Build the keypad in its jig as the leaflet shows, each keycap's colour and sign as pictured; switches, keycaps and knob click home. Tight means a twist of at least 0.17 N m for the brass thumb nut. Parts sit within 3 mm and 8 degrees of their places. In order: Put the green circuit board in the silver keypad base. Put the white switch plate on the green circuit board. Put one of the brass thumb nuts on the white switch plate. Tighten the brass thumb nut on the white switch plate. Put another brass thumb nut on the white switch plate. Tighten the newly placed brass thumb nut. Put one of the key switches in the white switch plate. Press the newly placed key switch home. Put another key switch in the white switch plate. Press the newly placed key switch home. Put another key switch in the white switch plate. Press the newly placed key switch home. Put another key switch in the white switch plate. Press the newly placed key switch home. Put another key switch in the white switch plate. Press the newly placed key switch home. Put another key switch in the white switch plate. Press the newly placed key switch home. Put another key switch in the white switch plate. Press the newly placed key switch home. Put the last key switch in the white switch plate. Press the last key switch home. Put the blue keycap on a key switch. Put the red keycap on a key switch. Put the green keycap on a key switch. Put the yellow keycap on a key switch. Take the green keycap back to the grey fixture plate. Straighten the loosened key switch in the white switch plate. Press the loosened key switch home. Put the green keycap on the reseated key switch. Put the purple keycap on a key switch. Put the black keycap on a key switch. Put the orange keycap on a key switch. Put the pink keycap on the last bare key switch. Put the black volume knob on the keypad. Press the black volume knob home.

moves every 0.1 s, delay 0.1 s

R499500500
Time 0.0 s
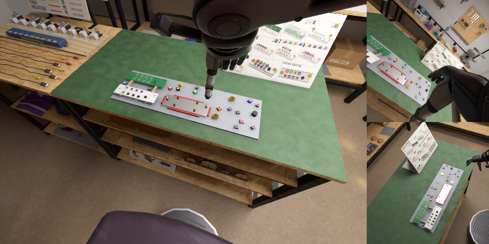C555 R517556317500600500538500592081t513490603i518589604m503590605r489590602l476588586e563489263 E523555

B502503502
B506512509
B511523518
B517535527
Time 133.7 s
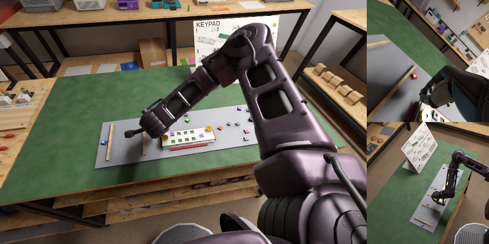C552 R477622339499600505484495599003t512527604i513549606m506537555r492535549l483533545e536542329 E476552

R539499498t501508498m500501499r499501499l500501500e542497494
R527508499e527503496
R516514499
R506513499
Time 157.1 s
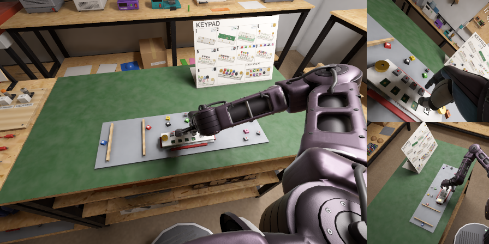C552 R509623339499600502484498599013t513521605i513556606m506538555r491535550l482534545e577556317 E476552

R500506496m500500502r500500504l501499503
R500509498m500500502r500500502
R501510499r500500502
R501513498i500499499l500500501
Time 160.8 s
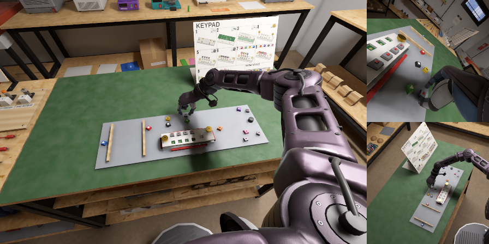C552 R502633368494600500400494503013t512521604i513557606m505536562r491534556l482533550e565563322 E476552

hold
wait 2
Rt500504500i501493499
hold
Rt500504500i500494500
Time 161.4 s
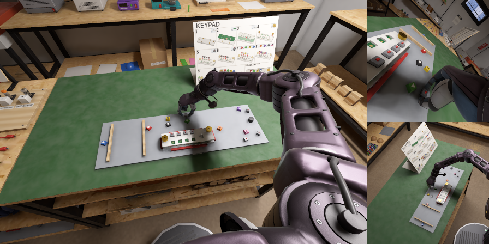C552 R502634368494600500400494503012t513522604i513556606m505536562r491534556l482533550e565564322 E476552

Rt500504500i500496500
Ri500496500
Rt499500500i500498500
Rt500504499i501495498m500500499r500500499
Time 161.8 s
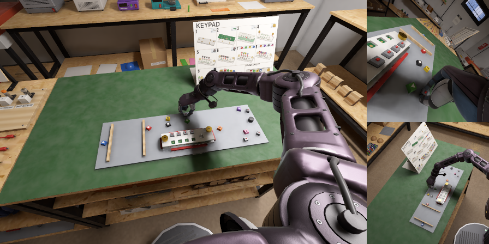C552 R502634368494600500400494503005t513525605i513550606m505536562r491534556l482533550e565564322 E476552

Rt500507498i501492497m500500497r500500497l501500498
R499495497500502499500t501507498
R498487494500506499500t501508498i501493498m500500497
R496482488501512500500m500500497r500500498l501500498
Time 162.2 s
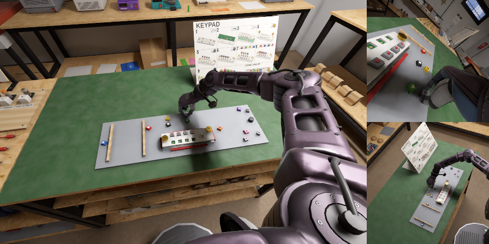C552 R502633367495600500400495504004t512526604i513548605m505537560r491534553l482533548e565563322 E476552

R493483480501520500500r500500498
R492486475500524500500m500500497r500500498l500500498
R492490477500522500500
R494493482500517500500m500500497r500500498l500501498e492463503
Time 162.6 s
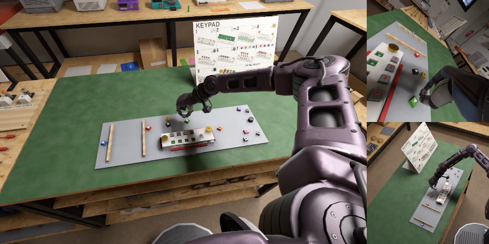C552 R500627360496600502405495530004t513526604i513548605m505537557r492534551l483533546e571554321 E476552

R495496486499513500500e490470503
R495498485498511500500
R495498485499512500500
R496497487500513500500r500501499l500501499
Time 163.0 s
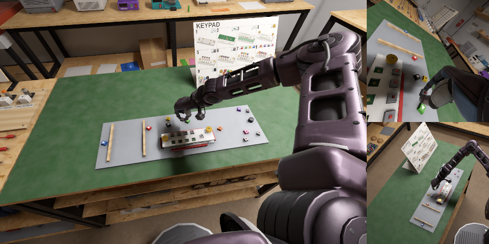C552 R498626354496600501411496546004t513526604i513548605m505537554r492534550l482534544e569543321 E476552

R497496489501513500500
R496497489501512500500
R495497488500512500500
R492497477500523500500
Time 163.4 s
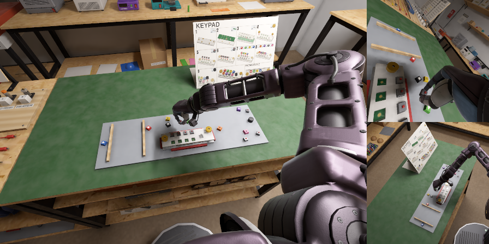C552 R496624350496600503420495560004t513526604i513548605m505537554r492535549l482534544e574550319 E476552

R488495463500538499500e487519507
R486494459501543500500e474520513
R487496464501538501500e463512517
R489502470500530501500e449490520
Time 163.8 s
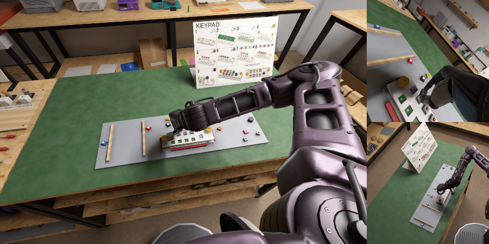C552 R493623338498600504456495590004t513526604i513548605m505537554r492535549l482534544e570557321 E476552

R492509478500521500500e446474520
R496511487500514499500
R499509494
Re485489502
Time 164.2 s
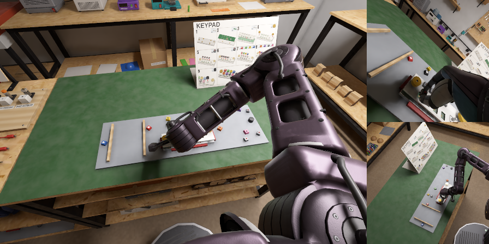C552 R490626330498600505482495598004t513526604i513548605m505537554r492535549l482534544e552552328 E476552

R501501499500500499500
R500500499e491489501
R499500499500500499500t502508498m500501500r500501499e492491501
hold
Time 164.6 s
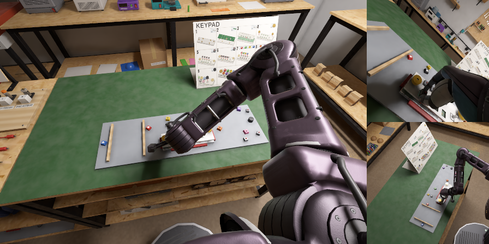C552 R490626330499600505482495598004t513526604i513548605m505537554r492535549l482534544e549550328 E476552

hold
R500500499500502500500e495498500
R499501499500505500500e487490502
R498502499500506500500e483489502
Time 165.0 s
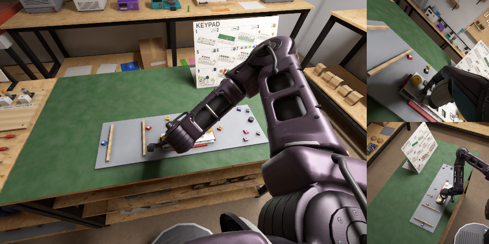C552 R490626330499600505484495599004t514526604i513549605m505538554r492535548l482534544e548548328 E476552

R498503499
R499503499
R500503499
R500502499
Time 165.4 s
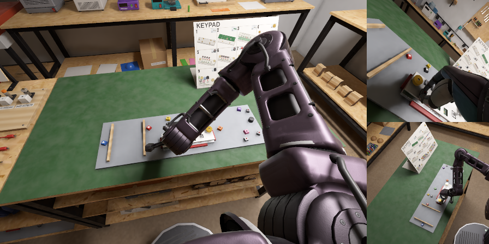C552 R490627330499600505489495599004t514526604i513549605m505538554r492535548l482534544e543546329 E476552

R500502499
hold
hold
Rt501507498i501494498
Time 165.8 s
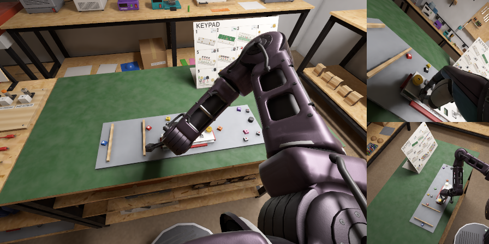C552 R490628330499600505489495599004t513527604i513549605m505538554r492535548l482534544e543547329 E476552

Rt500503499i500497499
Rt500499500i500501500
Rt500497500i500502500
Rt501497500i500503500
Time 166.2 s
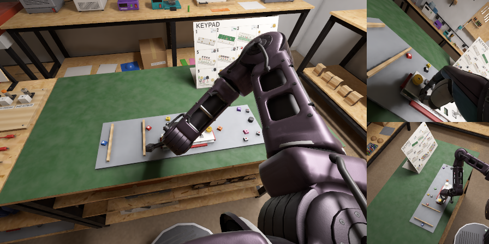C552 R490628330499600505489495599006t513526604i513550605m505538554r492535548l482534544e543547329 E476552

hold
Rt500498500
R499496499t500499500
R499489499t500501500i499503500
R500486495499500500500i500503500m500500501r500500501l500500501
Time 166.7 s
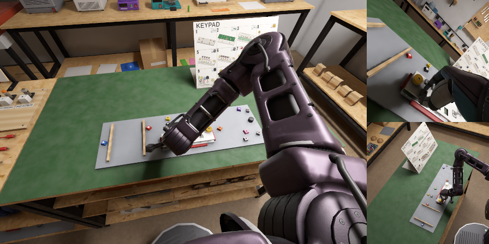C552 R490628330499600505489495599009t514523604i513552605m505538554r492535548l482534544e543547329 E476552

R501490489496500499500t499501500m500500502r500499504l500498502
R501496487495500499500i500501500m500498504r500499503l500499504
R500500490m500499503r500498503
R500504494r500498503l500500502
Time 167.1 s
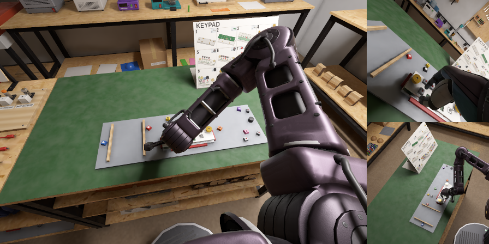C552 R491624327500600501489499599010t513524604i513555605m505537556r492535551l482533546e545544329 E476552

R501508497m500500502l500500501
R501510499r500500502l500500501e498504501
R502512499m500500502l500500501
R502513498i499502501m500500502r500501501l500500501
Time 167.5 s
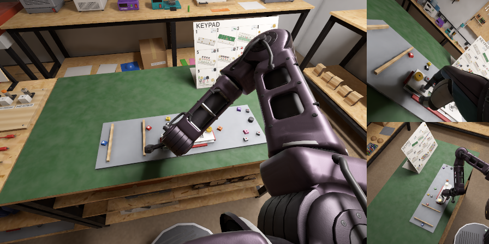C552 R491625326500600501488499599008t513524604i513553604m505536559r492533554l482533548e544545329 E476552

Rl500500501
Ri499503502m500500502r500501501l501500501
Ri499504502
hold
R501510498t500498500i499507502
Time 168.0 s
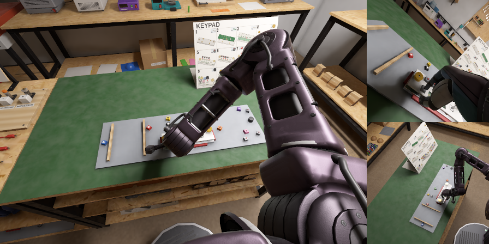C552 R491626327499600502488497599008t513524604i513553604m506536562r492534555l482533549e544546330 E476552

R500502498i499508502
R500495498i499509502
R502493500498498499500l500500501
R506492501499495500500i500504500
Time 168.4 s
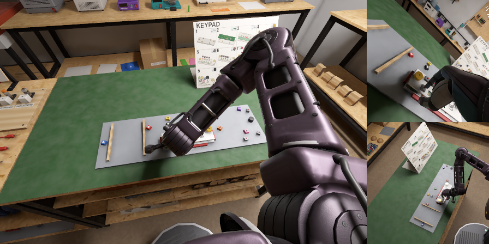C552 R491624326500600500488500599014t513522604i512560606m506536562r492534555l482533549e544545329 E476552

R514495501500490500500i500497499
R523497502500483500500
R535499504500475500500i500496499e571501477
R543500505501470500500e592512461
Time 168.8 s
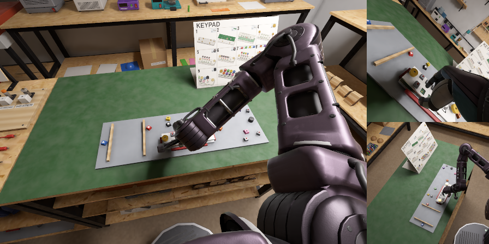C552 R498623327500600500471500596013t513522604i512559605m506536562r492534555l482533550e555542327 E476552

R545501505501469501500e591518448
R544501505501469501500
R541501504501470500500
R535501504501472500500
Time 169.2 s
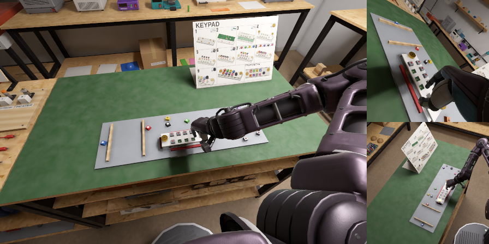C552 R515623329499600501435499576013t513522604i512557605m506536562r492534555l482533550e587547309 E476552

R531502504500475501500
R530502505500477501500
R530502505501477501500
R532502505501476500500e512511477
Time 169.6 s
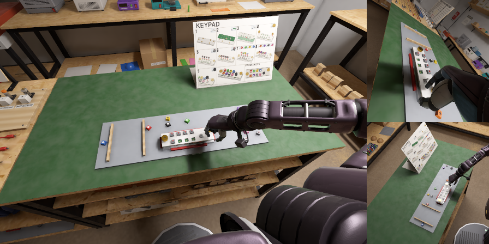C552 R528624331498600501414498551013t513522604i512557605m506536562r492534555l482533550e602554291 E476552

R534502504500474500500e508504486
R535502504500473500500e503499495
R537503505500471501500e501497501
R541503506500469501500e497495508
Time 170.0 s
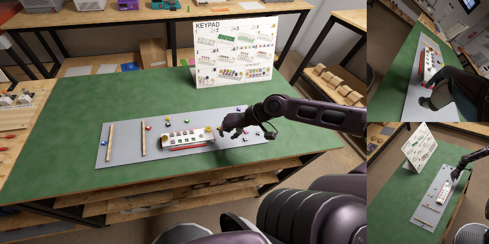C552 R542625333497600501402497519013t513522604i512557605m506536562r492534555l482533550e605557284 E476552

R541504506500468501500e494494514
R535504506500473501500
R525506504500479501500
R515507502500487500500
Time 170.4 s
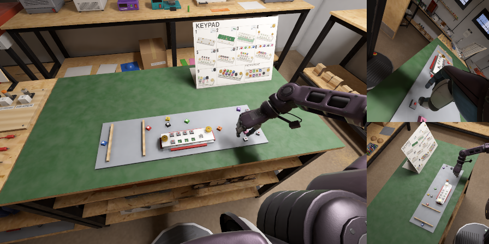C552 R557627336494600499402494481013t513522604i512557605m506536562r492534555l482533550e603555287 E476552

R508507500500492499500
hold
hold
hold
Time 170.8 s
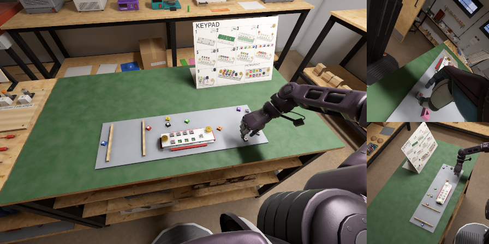C552 R561629336495600499404495472013t513522604i512557605m506536562r492534555l482533550e601554291 E476552

hold
hold
hold
R498500500
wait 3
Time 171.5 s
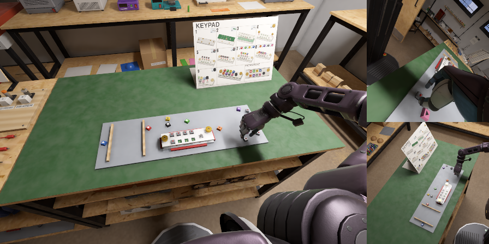C552 R560629336495600499404495472013t513522604i512557605m506536562r492534555l482533550e601554291 E476552

R500505499
R500510499
R500513499
R500511500
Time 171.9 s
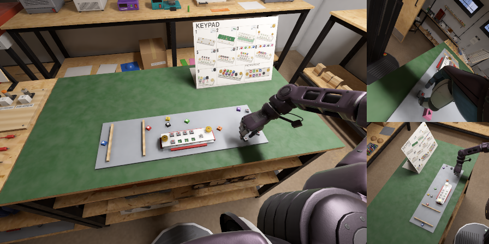C552 R561631336495600499404495472013t513522604i512557605m506536562r492534555l482533550e601554292 E476552

hold
R499501499
hold
hold
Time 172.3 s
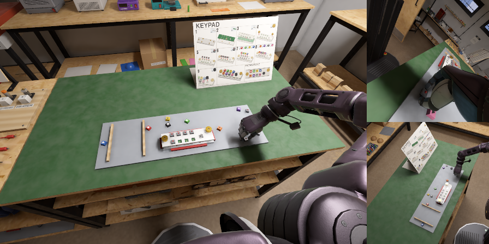C552 R561634336495600499404495472013t513522604i512557605m506536562r492534555l482533550e600554294 E476552

hold
Rt500504500i500496500
hold
Ri500496500
Rt500503500i501496500
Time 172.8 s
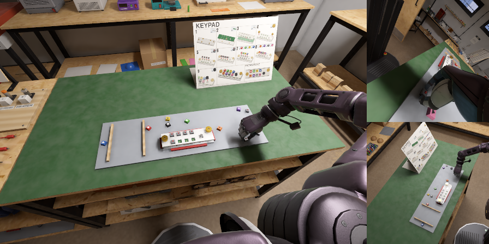C552 R561634336495600499404495472008t513525604i513554605m506536562r492534555l482533550e600554294 E476552

Rt500503500i501496500
Rt500503500i501496500
Rt500504500i500498500
Rt500503499i500497499l500500499
Rt501506498i501493498m500500498r500500498l500500498
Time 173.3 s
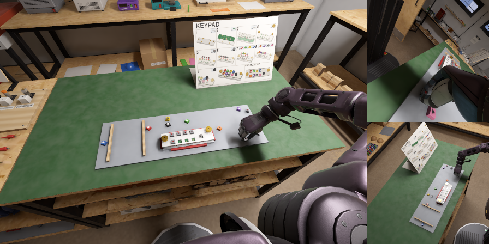C552 R561634336495600499404495472004t513527605i513551606m506536562r492534555l482533550e600554294 E476552

Rm500500497
R497497499500502500500t501507498i501492498r500500497l500500498
R494491499500504500500m500500497l500500498
R487487499500509500500t500507498m500500497r500500498
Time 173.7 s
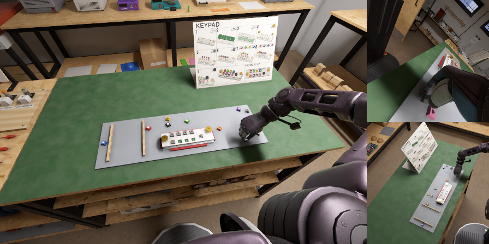C552 R561633336495600499404495472003t513528604i514550605m506536560r492534553l482533548e600554293 E476552

R478486498500516500500r500500498l501500498
R466487496500525499500
R455488495500533499500m500500498r500500498l500500498
R452489495500535500500
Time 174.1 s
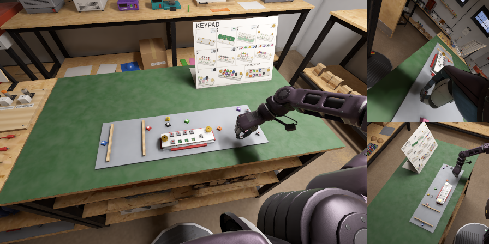C552 R553629336496600500400496492003t512528604i513550605m506536557r492534551l483533546e603555288 E476552

R457491496500531501500
R463493496500527501500t501507498m500501498r499501499l500501499
R466494496500525501500
R467494496500524501500
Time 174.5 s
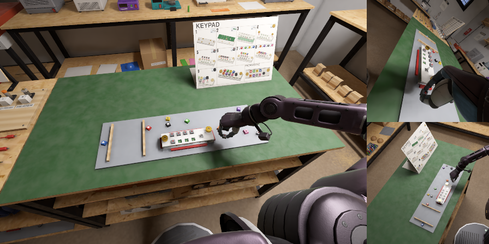C552 R537625334496600501406496534003t512528604i513550605m506537555r492534549l482534545e604555286 E476552

R466494497501524500500
R466495497501524500500
R466496498501525500500
R466496498500526501500e475504533
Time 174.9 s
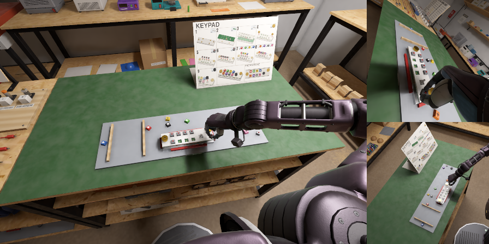C552 R524623333497600503421496562003t512528604i513550605m506538554r491535549l482534544e600554293 E476552

R460496498500531501500e462509544
R451496496501536501500
R453498496501533501500
R462502496500526500500e438503542
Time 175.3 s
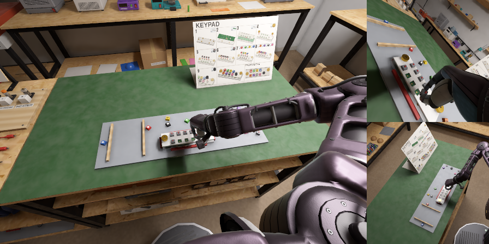C552 R509621332498600504452495588003t512528604i513550605m506538554r491535549l482534544e585556311 E476552

R474506497500520500500e440482534
R483509499501514499500e448475526
R490511499501509499500e464482516
R496508499e482492507
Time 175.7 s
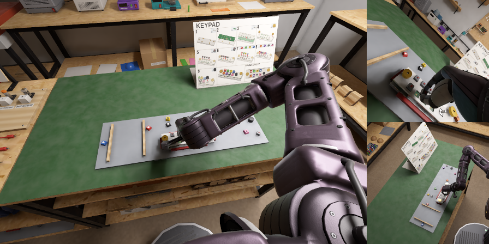C552 R497624331498600505479495598003t512528604i513550605m506538554r491535549l482534544e562553325 E476552

R499503499e494496502
hold
hold
hold
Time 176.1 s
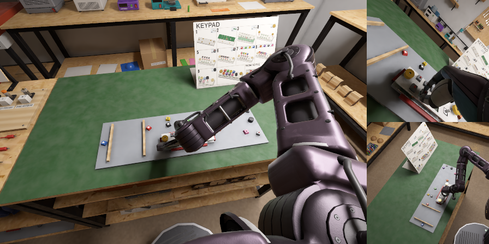C552 R496626331499600505483495598003t512528604i513550605m506538554r491535549l482534544e557552326 E476552

hold
R499501499
R499502499500501500500
R499503499
R500503499
